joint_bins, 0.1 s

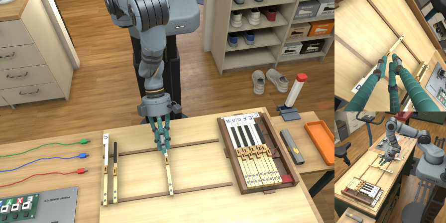R joints 37 -54 64 138 28 -64 116, 556 -25 102, 55 1 -84, 84 0 55, 20. Torso joints 958. Camera 1039 -20 893, -64 3 -77, 13 99 -7

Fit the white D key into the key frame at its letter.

126 128 128 127 130 130 126 49 128
